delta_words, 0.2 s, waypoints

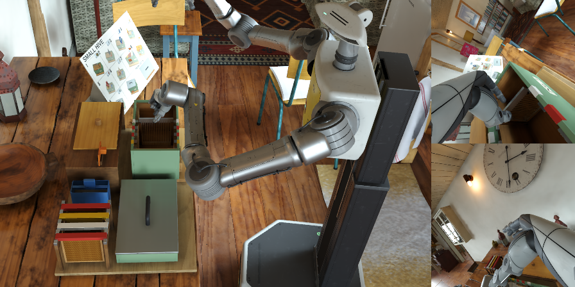R -87 808 1602, 8 37 -93, -97 -18 -15, 104, tips 9 -10 133, 25 112 135, 7 113 135, -11 113 131. L -147 1212 1493, -39 92 1, 6 4 -100, 11, tips 15 -31 135, 16 -70 135, 7 -46 78, -11 -44 71. Base. Camera 1379, 4 67 75, 100 -6 0

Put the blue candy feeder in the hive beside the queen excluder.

R right 0 tipaway 0 L left 10 up 40 near 16 tipaway 0 open 1t500500499i500500500m500500501r500500501 B500500500
